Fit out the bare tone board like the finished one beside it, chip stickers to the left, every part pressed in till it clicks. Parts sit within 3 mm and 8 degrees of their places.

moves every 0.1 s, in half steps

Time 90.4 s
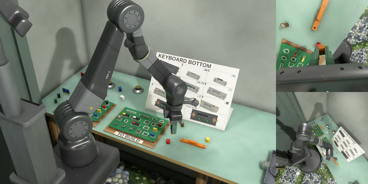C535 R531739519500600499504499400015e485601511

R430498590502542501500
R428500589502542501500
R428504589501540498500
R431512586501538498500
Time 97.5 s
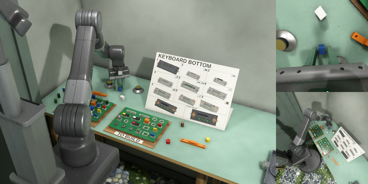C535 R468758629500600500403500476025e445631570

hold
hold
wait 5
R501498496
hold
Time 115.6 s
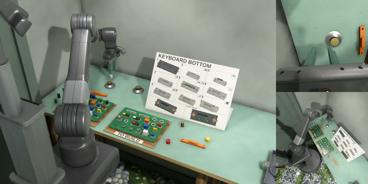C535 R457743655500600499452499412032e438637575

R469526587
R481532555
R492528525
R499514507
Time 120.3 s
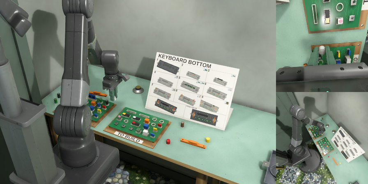C535 R464741579500600500452500412018e442601540

R513504384
R513512390
R510524409
R507532434
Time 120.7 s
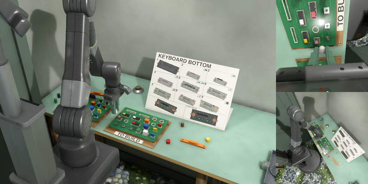C535 R467743556500600500452500412018e445597534

R503532463
R502526486
hold
R500504500
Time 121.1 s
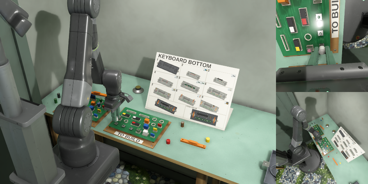C535 R467749551500600500452500412018e447601539

hold
hold
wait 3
R497500500
hold
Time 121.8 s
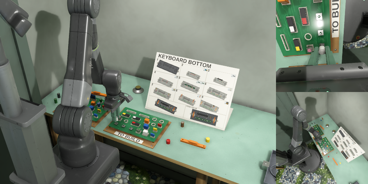C535 R467749551500600500452500412018e447601539

hold
hold
R501504498
R501510498
R501512498
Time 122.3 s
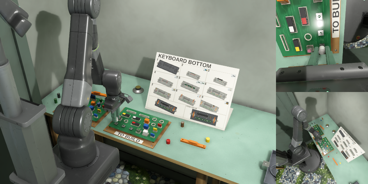C535 R467750551500600500452500412018e448602540

R498510499
R498512499
R500514497
R501514498
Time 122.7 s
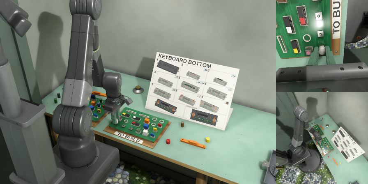C535 R467753551500600500452500412018e448604544

R500514500
R498514499
R500518497
hold
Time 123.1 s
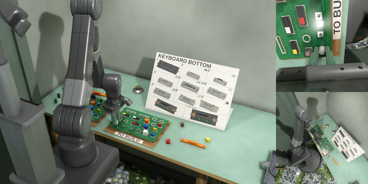C535 R467754551500600500452500412018e449605545

hold
R500508497
R498500499500500500510
R498498499500500500509
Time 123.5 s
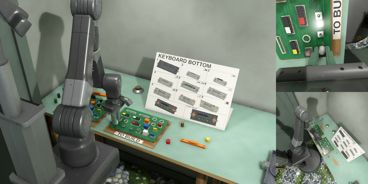C535 R467754551500600500452500412018e449605545

hold
hold
hold
hold
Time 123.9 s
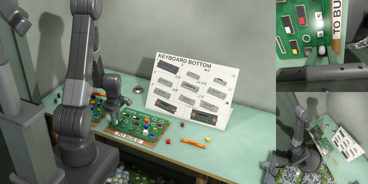C535 R467754551500600500452500412027e448605545

hold
hold
R501482498500500500505
R507462495
R531448482
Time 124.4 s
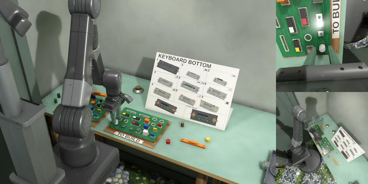C535 R468749551500600500452500412032e448602540

R560446467
R583460456
R594480449
R598494448
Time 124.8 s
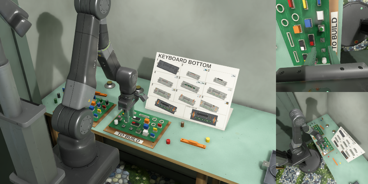C535 R487742541500600500452500412032e457596526

R600500449
R600500449
R600500449
R598504448
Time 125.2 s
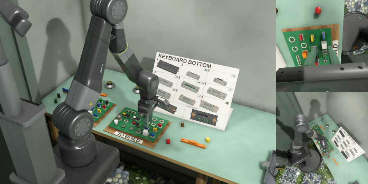C535 R508741530500600501452500412032e472597520

R598510448
R592520452
R577530460
R548534475
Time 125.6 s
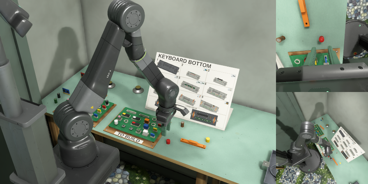C535 R527746521500600500452500412032e486603515

R520530489
R505518497
hold
hold
hold
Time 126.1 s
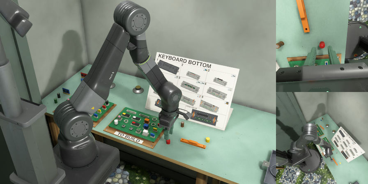C535 R528750520500600500452500412032e491606516

hold
hold
R497498500
hold
R496498499
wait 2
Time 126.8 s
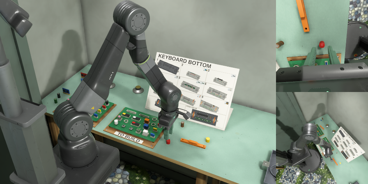C535 R528750520500600500452500412032e491606516

R498514499
R500530500
R500538500
R498536499
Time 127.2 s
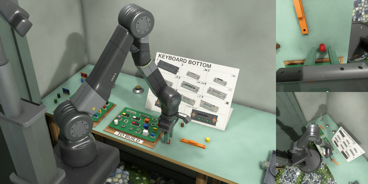C535 R528756520500600500452500412032e495610519

R496526499
R497514500
hold
R498500499
R498498499500500500468
hold
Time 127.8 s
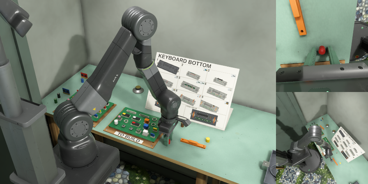C535 R528759520500600500452500412032e497613520

hold
hold
hold
hold
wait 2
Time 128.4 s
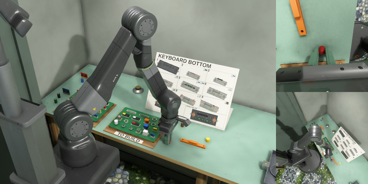C535 R528759520500600500452500412017e497613520

R497482500
R494460500
R479434509
R460420518
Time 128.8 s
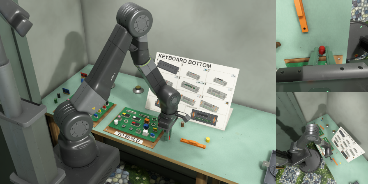C535 R527751521500600500452500412017e491607518

R433434532
R414456542
R404478547
R403492548
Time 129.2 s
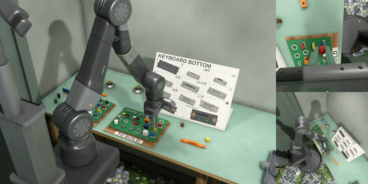C535 R510741529501600500452500412017e473598518

R401498550
R401500550
R401508550
R407516546
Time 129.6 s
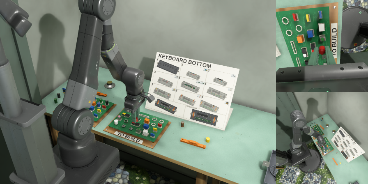C535 R489741540501600499452500412017e460596525

R423526537
R445534527
R471532515
R490524505
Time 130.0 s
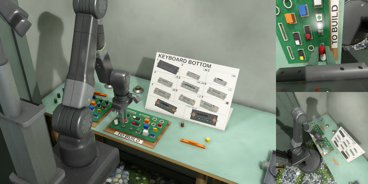C535 R476747546500600500452500412017e454600535

R497512500
hold
hold
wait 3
R501500498
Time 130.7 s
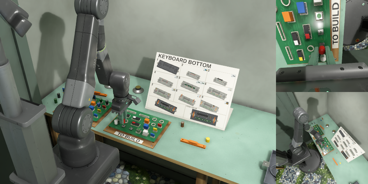C535 R476749546500600500452500412017e455601536

hold
hold
R500500497
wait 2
R498504499
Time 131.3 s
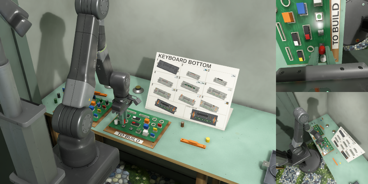C535 R476749546500600500452500412017e455601537

R498510499
R498512499
R498510499
R501512498
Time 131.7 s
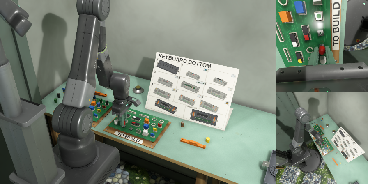C535 R476752546500600500452500412017e456603539

R501514498
R498514499
R498514499
R500514497
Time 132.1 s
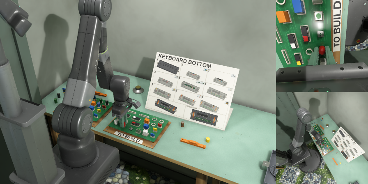C535 R476754546500600500452500412017e457605542

R500520497
R500520497
hold
hold
R500510497
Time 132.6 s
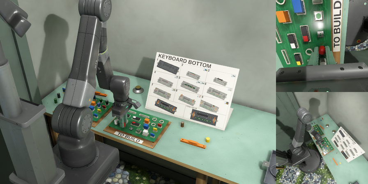C535 R476754546500600500452501412017e457605542

R500500497499500502510
R500498497
hold
hold
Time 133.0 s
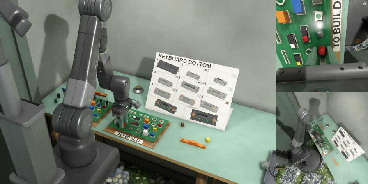C535 R476754546500600500452500412027e457605542

hold
hold
R500480500501500498505
R507460498
R536446489
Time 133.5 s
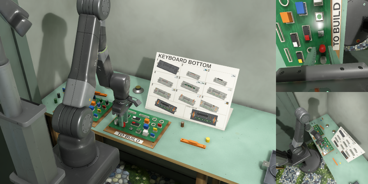C535 R477750546500600500452500412032e456601537

R572446481
R600462473
R611482469
R616494470
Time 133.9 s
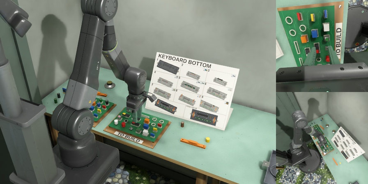C535 R496742541500600501452501412032e465597525

R617500469
R617502469
R617500469
R617500469
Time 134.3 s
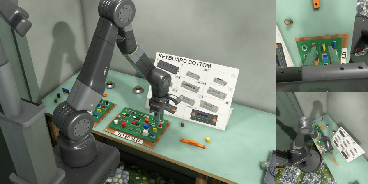C535 R522741535500600501452500412032e480601520

R617500469
R616500470
R614500469
R614502469
